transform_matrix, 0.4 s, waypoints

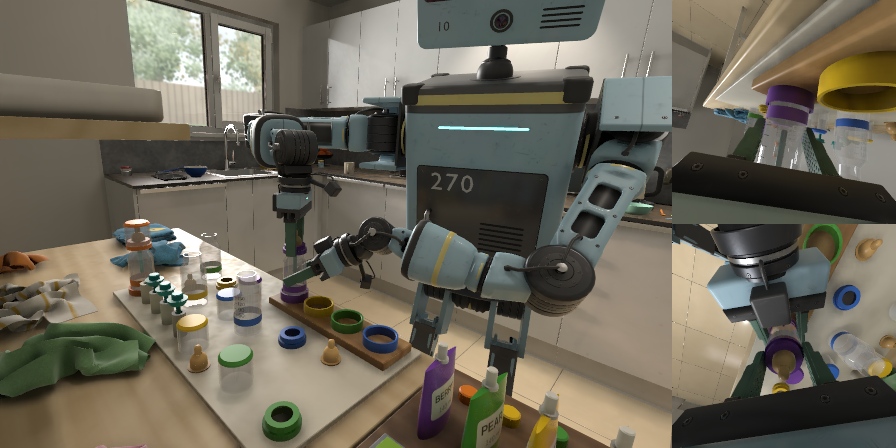R 331 -312 142, 1 0 -100, 92 38 1, 49. L 331 -312 75, 28 -81 -51, 95 32 1, 50. Base. Camera 907 128 380, -83 -49 -25, -51 86 3
right matrix: -0.382 0.924 0.007 0.331 0.924 0.382 -0.002 -0.312 -0.005 0.006 -1.000 0.142; gripper: 0.049
left matrix: -0.154 0.947 0.281 0.331 0.488 0.320 -0.812 -0.312 -0.859 0.013 -0.512 0.075; gripper: 0.050
base: 0.000 0.000 0.000

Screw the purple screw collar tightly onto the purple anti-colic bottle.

right matrix: -0.191 0.982 0.002 0.331 0.982 0.191 -0.001 -0.312 -0.002 0.001 -1.000 0.142; gripper: 0.044
left matrix: -0.156 0.945 0.286 0.332 0.485 0.326 -0.811 -0.312 -0.860 0.012 -0.510 0.075; gripper: 0.040
